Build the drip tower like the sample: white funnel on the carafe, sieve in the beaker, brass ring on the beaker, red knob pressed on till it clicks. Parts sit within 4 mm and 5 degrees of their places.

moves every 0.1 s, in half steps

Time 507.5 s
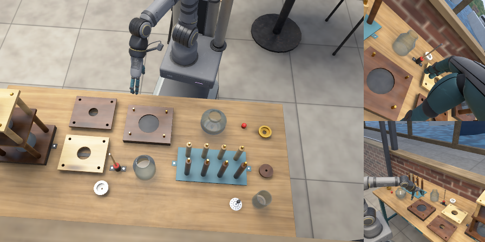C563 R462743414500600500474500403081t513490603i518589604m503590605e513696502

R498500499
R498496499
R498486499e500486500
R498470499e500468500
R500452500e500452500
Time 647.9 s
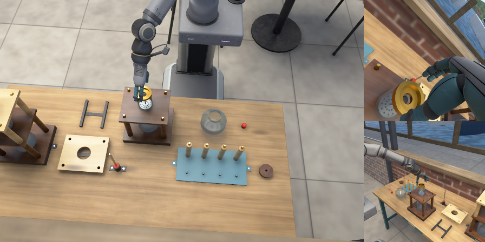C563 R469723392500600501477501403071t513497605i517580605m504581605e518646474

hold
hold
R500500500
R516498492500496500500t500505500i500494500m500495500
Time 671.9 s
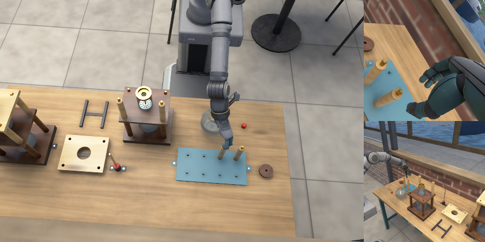C563 R546752356500600501528501404039t513514604i518565605m503565605e535669450

R527574488
R512566494
R503560500
R499558502
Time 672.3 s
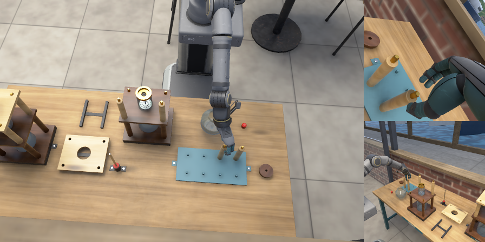C563 R548763354500600501529501404039t513514604i518565605m503565605e536677447

R499558502
R498554499
R500540500
hold
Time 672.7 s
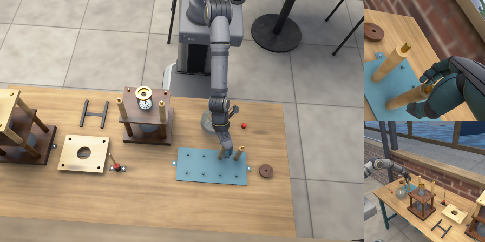C563 R548772354500600500529500404039t513514604i518565605m503565605e535682444

hold
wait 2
Rt500506500i500496500m500495500
hold
Ri500496500m500495500
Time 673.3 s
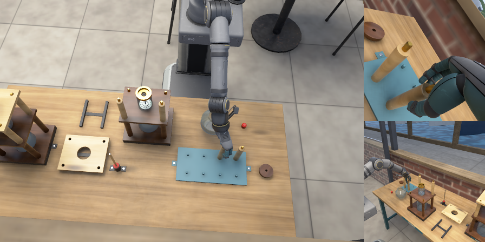C563 R548772354500600500529500404032t513517604i518562605m503561605e535683444

Rt500504500i500496500m500495500
Rt500504500i500496500m500495500
Ri500496500m500495500
Rt500504500i500496500m500495500
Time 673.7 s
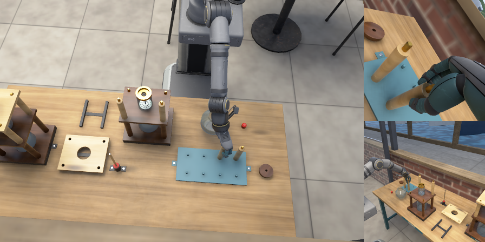C563 R548772354500600500529500404022t513522604i518557605m503556605e535683444

Rt500504500i500496500m500495500
Rt500499500i500496500m500497500
Ri500496501m500500499
Rt500504499i500499500m500498499
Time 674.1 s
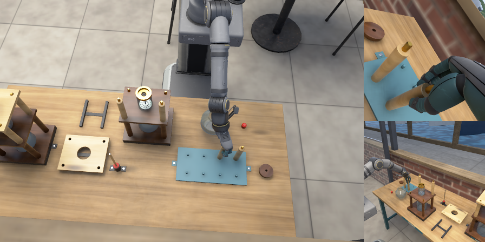C563 R548772354500600500529500404019t513521605i518553606m503553605e535683444

Rt501512498i500497499m500497499
Rt501517495i500494497m501495498
Rt501512497i500495498
Ri500493498m500494498
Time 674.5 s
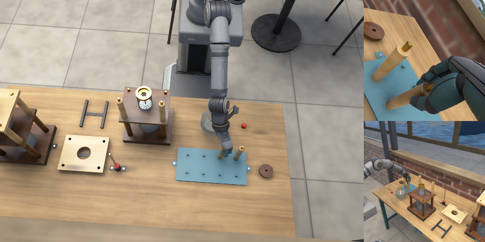C563 R548772354500600500529500404016t513525604i518554605m504553605e535683444

Rm500493498
R497490500i499493498
R497478500
R497464500
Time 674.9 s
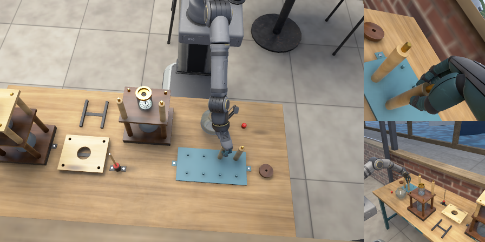C563 R548771354500600500529500404016t513524604i518553605m503552605e534682444

R499454502
R495444504e512464514
R490436507500502500500e510456520
R475422516500504500500
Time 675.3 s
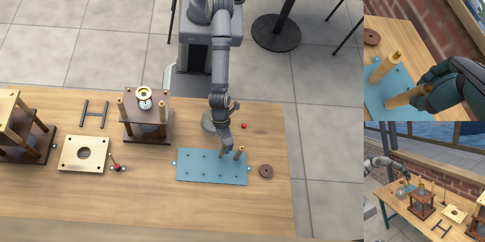C563 R548763355500600500529500404016t513524604i518553605m503552606e536677447

R458408526500508500500
R440398537500510500500
R427394548500512500500t500512497
R418394553500514500500t500514496i500492497
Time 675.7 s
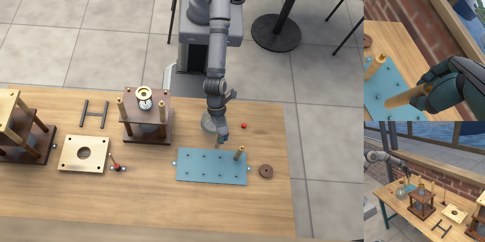C563 R540748360500600500524500403016t513524604i518553605m503552606e533664454

R413396557500516500500t500516495i500491497m501493497
R409400559502518501500
R407402561502518501500
R406404559502520501500m500492497
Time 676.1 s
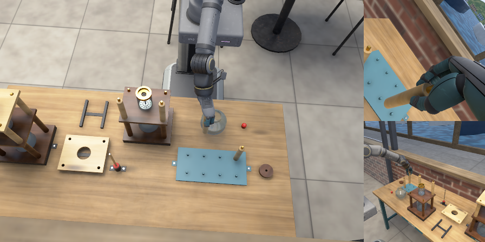C563 R526732369500600500515500401016t513524604i518553605m504552605e530651465

R404404558500520500500
R401406556500522500500
R399408555500522500500
R396412552503522500500
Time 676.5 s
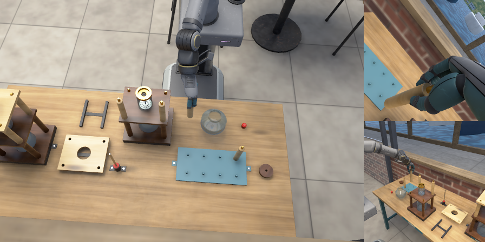C563 R510716379500600499503499400016t513524604i518553605m503552605e527644476

R393414550503522500500
R388420546502522501500
R382424544500524500500
R378432544500526500500
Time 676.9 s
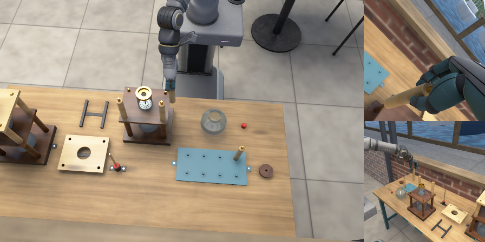C563 R493703387500600500490500400016t513524604i518553605m503552605e525641483

R374440546500526500500
R371456549500528500500
R371476553500532500500
R375508557500536500500
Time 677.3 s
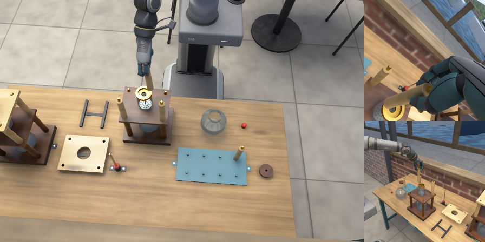C563 R472695395500600500475500403016t513524604i518553605m503552605e521641484

R387542561502538501500
R407574558502536501500
R428594553502534501500
R449598542499530502500e496506485
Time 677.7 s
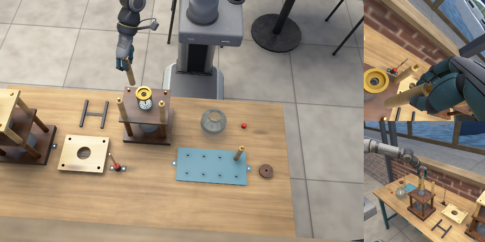C563 R456704404500600500456500410016t513524604i518553605m503552605e519641483

R466590532499526502500
R480568520500518500500
R490540510
hold
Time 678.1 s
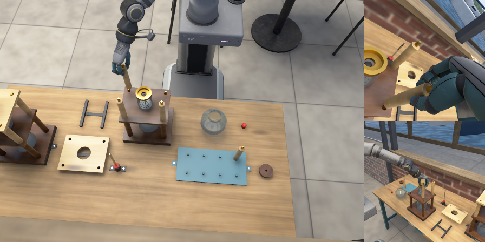C563 R451716408500600500446500416016t513524604i518553605m503552605e518642481

R500504500502502501500
R500500500
hold
hold
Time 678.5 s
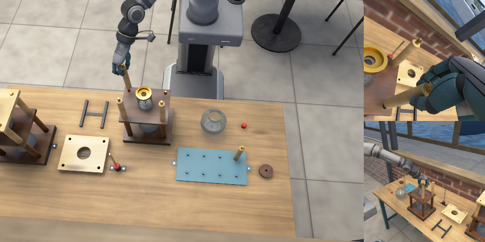C563 R451717409500600500445500417016t513524604i518553605m503552605e518642480

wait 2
R500500497
R501500496
R501500496498500499500
R501500498
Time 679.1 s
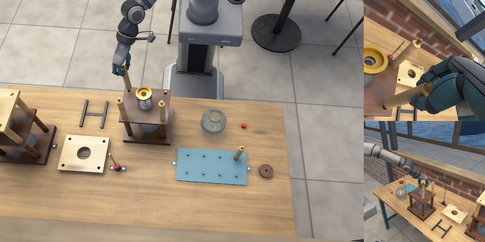C563 R452717408500600500445500417016t513524604i518553605m503552605e518642480

hold
hold
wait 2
R498504499502500504500
R498510499505500506500
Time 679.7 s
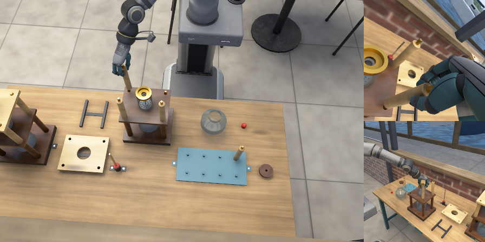C563 R452717408500600500445500417016t513524604i518553605m503552605e518642480

R500514500506500509500t501516495m501491496
R500514500
R500514500
R500514500
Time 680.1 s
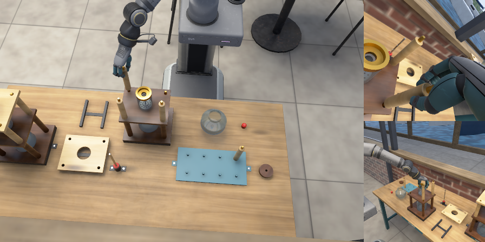C563 R451720408496600502445500417016t513524604i518553605m504552605e519643479

R498516499
R500514500
R500516500
R500514500
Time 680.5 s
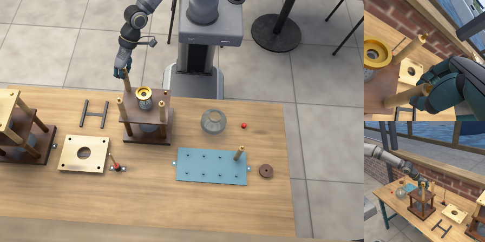C563 R451722408496600502445500417016t513524604i518553605m504552605e518643479

R498514499
R498514499
R500514500
hold
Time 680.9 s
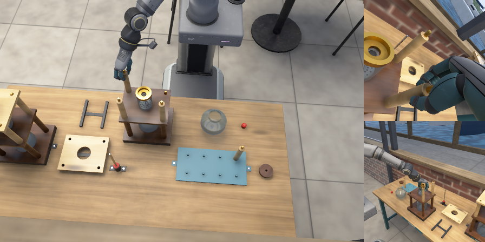C563 R451725408496600502445500417016t513524604i518553605m504552605e518644478

R500504500
hold
hold
Rt501511497i499495498m500494497
Rt500502500i500499500m500499500
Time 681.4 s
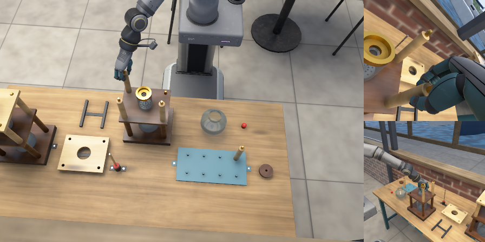C563 R451725408496600502445499417016t513524604i518553605m504552605e518644478

Rt500499500i500501500m500501500
Rt500499500i500501500m500501500
Rt500498500i500502500m500502500
Rt500498500i500503500m500503500
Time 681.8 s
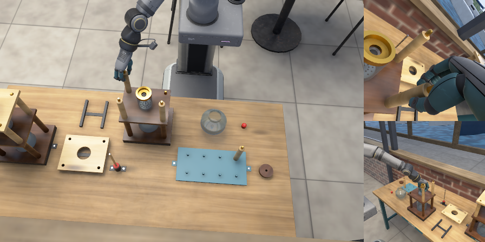C563 R451725408496600502445500417021t513521605i518555605m504554606e518644478

Rt500495500i500506500m500508500
Rt500496500
Rm500504500
hold
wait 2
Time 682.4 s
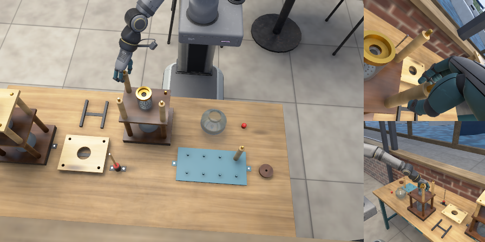C563 R451725408496600502445500417031t513517605i518560605m504561606e518644478

R500474500t500497500i499504501m500503500
R500448500t500496500m500504500
R501426498i500504500
R508422493500498500500
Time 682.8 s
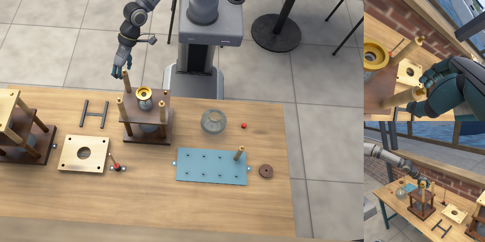C563 R452717408496600502445499417038t513514605i518564606m504565606e519643480

R532430474500494500500
R559444454500490500500
R588460436501486498500
R605474429501482498500
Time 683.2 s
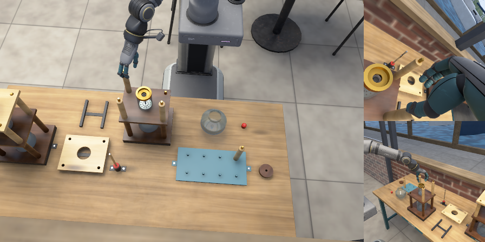C563 R461708401496600502450500414039t513514605i518565605m504565606e522641482

R618486428501480498500
R623494432498480499500
R628502436498480499500
R629508441498478499500
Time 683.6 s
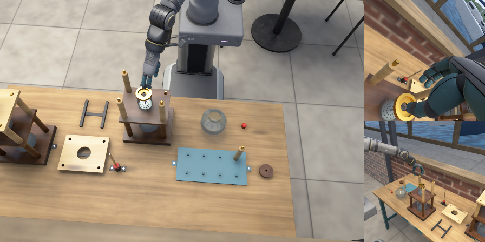C563 R481707390496600501459500409039t513514605i518565605m504565606e527641481

R629516447500478497500
R631524451500478497500
R629532454500478497500
R629538454500478497500
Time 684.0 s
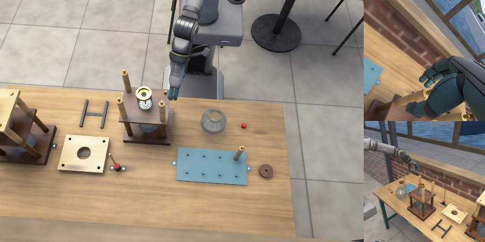C563 R502711382497600501471500404039t513514605i518565605m504565606e531642479

R626546454500476497500e537518470
R623552452500476497500
R619560451498478499500
R614564450498478499500
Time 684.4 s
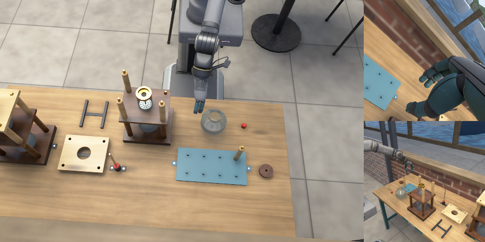C563 R522720374498600500484500401039t513514605i518565605m504565606e537646473

R610570450500478497500
R608574448500478497500
R607576447500480497500
R604578448500480497500
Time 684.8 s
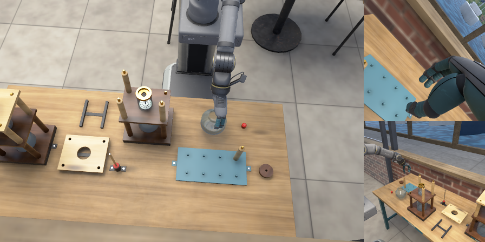C563 R540732365499600500495500400039t513514605i518565605m504565606e542653465

R605580449500480497500
R601582451500480497500
R599586454498482499500
R591586458498484499500
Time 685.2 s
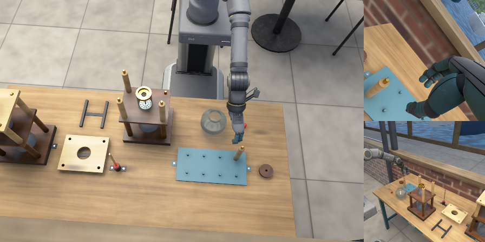C563 R556745357499600501506501400039t513514605i518565605m504565606e547665456

R575586466498488499500
R554582475498490499500
R531574486
R515566494
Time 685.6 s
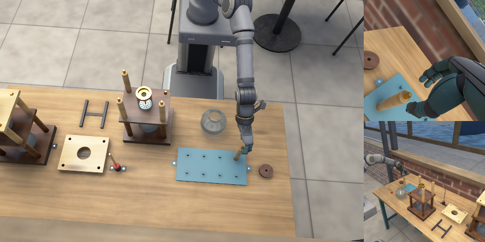C563 R565759353500600500512500401039t513514605i518565605m504565606e550677450

R504560498
R500558500
R500558500
R500554500
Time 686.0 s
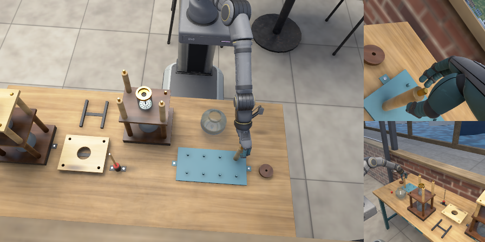C563 R566768353500600500512500401039t513514605i518565605m504565606e551684448

R497538500
R497520500
hold
hold
